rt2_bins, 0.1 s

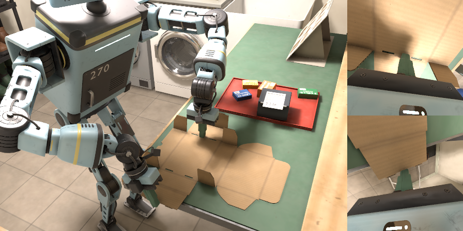R 566 -269 841, 38 6 -92, 90 19 39, 0. L 491 90 841, -1 0 -100, -97 -22 1, 0. Base. Camera 1069 -723 1662, -54 60 -59, 77 63 -5

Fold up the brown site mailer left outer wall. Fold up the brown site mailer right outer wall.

0 128 130 134 128 128 128 255 128 128 128 128 128 128 255 128 128 128
